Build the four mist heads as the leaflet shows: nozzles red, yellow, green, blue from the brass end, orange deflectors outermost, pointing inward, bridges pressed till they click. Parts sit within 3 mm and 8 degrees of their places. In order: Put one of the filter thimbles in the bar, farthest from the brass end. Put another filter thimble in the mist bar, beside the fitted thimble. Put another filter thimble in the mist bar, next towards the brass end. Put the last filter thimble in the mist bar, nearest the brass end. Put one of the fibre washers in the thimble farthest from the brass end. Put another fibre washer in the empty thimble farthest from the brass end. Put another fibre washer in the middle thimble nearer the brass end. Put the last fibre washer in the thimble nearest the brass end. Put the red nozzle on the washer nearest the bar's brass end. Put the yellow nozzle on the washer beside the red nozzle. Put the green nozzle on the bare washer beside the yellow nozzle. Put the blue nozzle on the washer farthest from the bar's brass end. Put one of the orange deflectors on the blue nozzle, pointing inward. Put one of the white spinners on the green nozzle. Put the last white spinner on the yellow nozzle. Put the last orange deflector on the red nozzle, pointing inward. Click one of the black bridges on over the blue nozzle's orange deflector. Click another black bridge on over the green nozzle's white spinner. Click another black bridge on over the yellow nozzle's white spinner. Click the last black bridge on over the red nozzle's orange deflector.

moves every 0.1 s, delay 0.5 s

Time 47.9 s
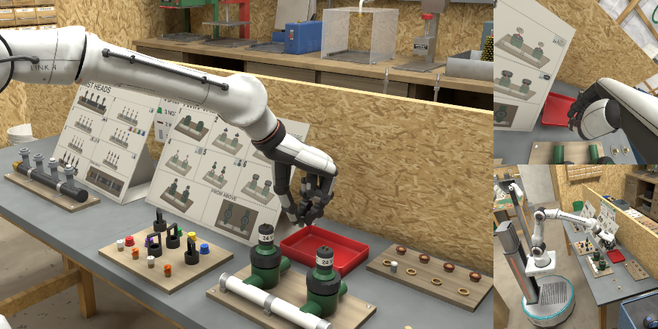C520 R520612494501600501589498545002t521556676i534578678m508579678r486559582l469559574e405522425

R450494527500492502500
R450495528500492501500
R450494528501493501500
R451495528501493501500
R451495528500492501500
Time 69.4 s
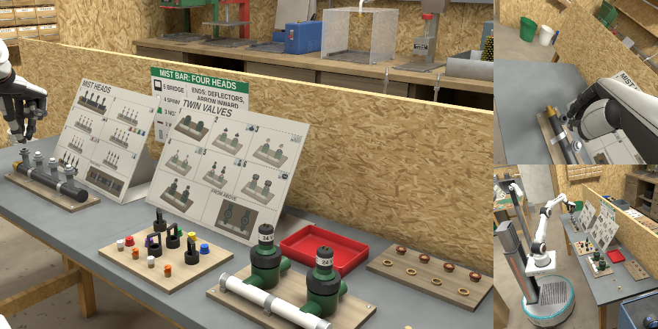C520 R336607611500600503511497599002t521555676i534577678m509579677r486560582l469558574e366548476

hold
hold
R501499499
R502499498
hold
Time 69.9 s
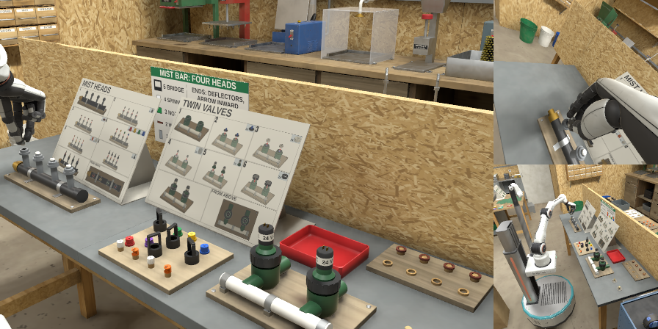C520 R335608613500600505511495599002t521555676i534577678m509579677r486560582l469558574e366548476

hold
hold
hold
hold
hold
R501503499498500500500
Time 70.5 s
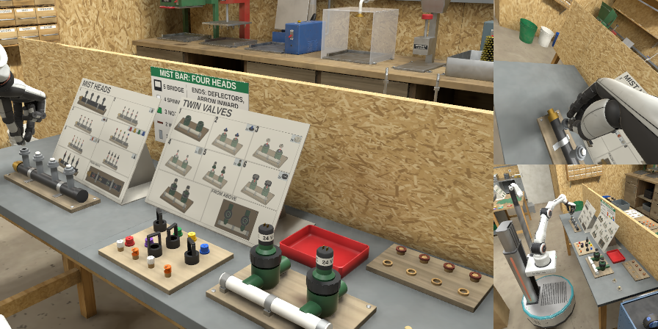C520 R336608613500600505511495599002t521555676i534577678m509579677r486560582l469558574e366548476

R501507499497500500500
R501508500
R500506499
R500506499
R500505499
R501503499
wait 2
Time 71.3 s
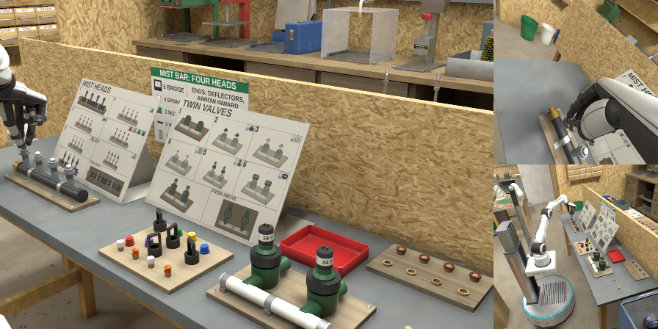C520 R336612613500600502511498599002t521555676i534577678m509579677r486560582l469558574e366550478

hold
Rt500503499i499499499m500498499
Rt499500500i500499500m500499500
Rt500499500i500501500m500501500
Rt500498500i500502500m500502500
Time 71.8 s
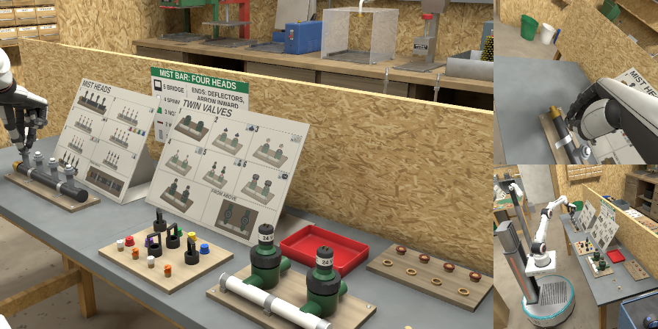C520 R336614613499600502511498599002t521555676i534577678m509579677r486560582l469558574e366550478

Rt500498500i500503500m500503500
Rt500497500i500504500m500504500
Ri500504500m500504500
Ri500502500
Ri500501500m500501500r500500501l500500501
Rt500499500i500501500m500499500r500500504l500500504
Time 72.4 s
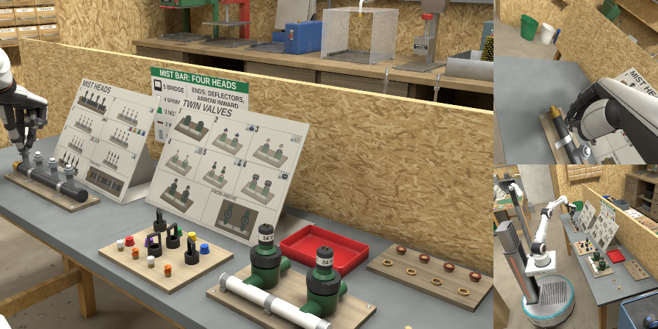C520 R336614613500600502511498599005t521553676i534578678m509580677r486560582l469558574e366550478

Rr500499505l500499505
Rr500499505l501499505
Rr500500505
Rr500500503l501500502
Rr500500503l500500502
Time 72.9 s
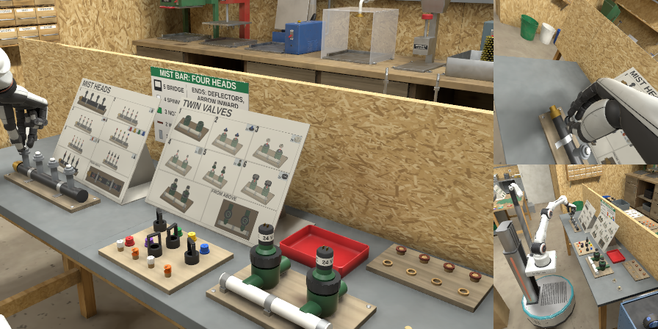C520 R336614613500600502511498599012t521551676i534582678m509584677r486560583l469558576e366550478

R500493499r500499502l500500502
R500484498r500499502l500500502
R503481497r500499502
R509485494r500499502l501499501
R511492494r500499502l501499501
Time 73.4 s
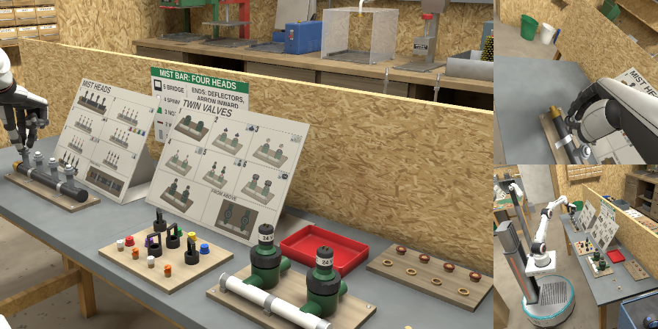C520 R336614613500600502511498599012t521550676i534583678m509583677r486559590l469557581e366550478

Rl501499501
hold
hold
hold
Ri499501500
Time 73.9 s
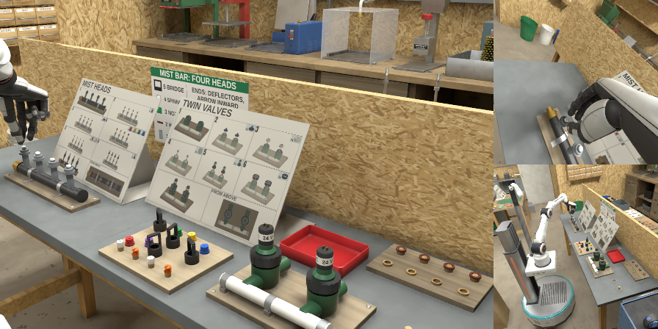C520 R339607611499600502511498599012t521550676i534583678m509583677r486557593l469556584e367547476

Rt500493502i499510503m499496497
Rt500473504i499531505m498482480
Rt501456503i497549503m499476453
Rt501445497i493549497m500486441
Rt500459495i493535494m502498452
Rt500476495i492517495m501503475
